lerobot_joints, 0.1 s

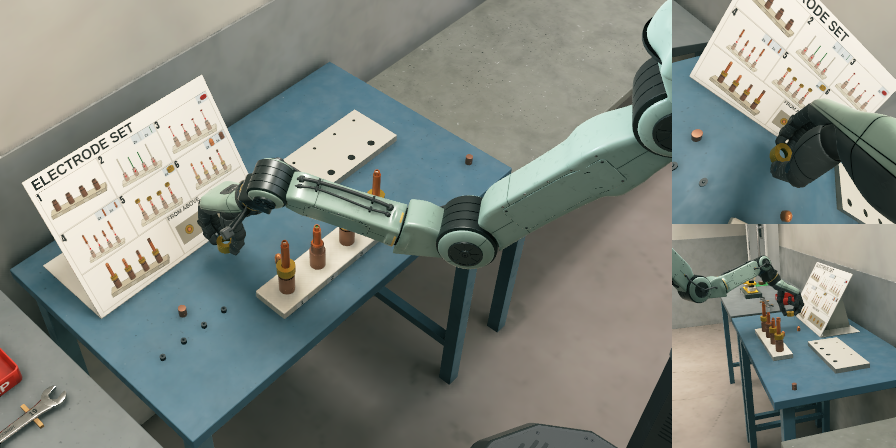R joints -26 32 71 -19 -71 32, 734 271 85, 0 -1 -100, 100 -8 0, 27, tips 20 34 148, 31 79 150, 7 80 149, -14 51 68. Torso joints 734. Base. Camera -164 1037 1402, 43 -52 -74, -77 -63 0
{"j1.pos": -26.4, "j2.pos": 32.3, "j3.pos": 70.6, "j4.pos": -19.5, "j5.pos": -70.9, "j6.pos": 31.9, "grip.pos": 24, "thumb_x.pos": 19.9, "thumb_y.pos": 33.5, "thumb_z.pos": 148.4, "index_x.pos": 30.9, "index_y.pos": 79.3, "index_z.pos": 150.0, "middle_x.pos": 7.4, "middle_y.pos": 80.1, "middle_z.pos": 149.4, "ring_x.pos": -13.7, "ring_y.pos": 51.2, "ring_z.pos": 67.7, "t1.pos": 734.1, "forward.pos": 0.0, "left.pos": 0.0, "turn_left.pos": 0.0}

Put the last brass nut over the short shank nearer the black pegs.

{"j1.pos": -23.7, "j2.pos": 27.0, "j3.pos": 83.5, "j4.pos": -12.1, "j5.pos": -75.4, "j6.pos": 19.2, "grip.pos": 11, "thumb_x.pos": 22.4, "thumb_y.pos": 51.4, "thumb_z.pos": 143.5, "index_x.pos": 29.5, "index_y.pos": 70.0, "index_z.pos": 147.6, "middle_x.pos": 7.2, "middle_y.pos": 71.8, "middle_z.pos": 146.5, "ring_x.pos": -13.7, "ring_y.pos": 51.4, "ring_z.pos": 67.7, "t1.pos": 734.1, "forward.pos": -0.1, "left.pos": 0.0, "turn_left.pos": 0.0}
